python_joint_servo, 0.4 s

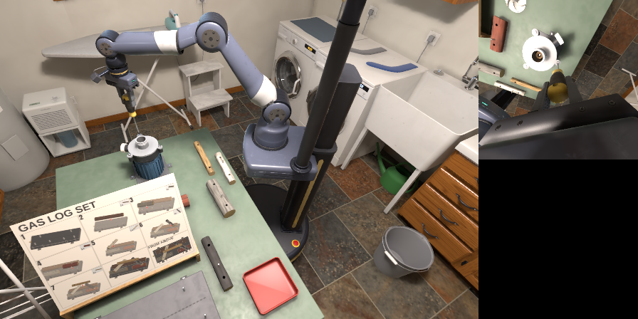R joints -3 47 47 0 86 113, 638 28 1125, 0 1 -100, 94 -35 0, 31. Torso joints 572. Base. Camera 197 848 1724, 0 -68 -74, -100 -4 5
arm.servo_j([-0.044, 0.813, 0.819, 0.008, 1.506, 1.975])
arm.gripper.move(0.031)
torso.move(0.572)
base.move(0.000, 0.000, 0.000)

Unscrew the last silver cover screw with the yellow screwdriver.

arm.servo_j([-0.049, 0.819, 0.814, 0.000, 1.511, 1.018])
arm.gripper.move(0.022)
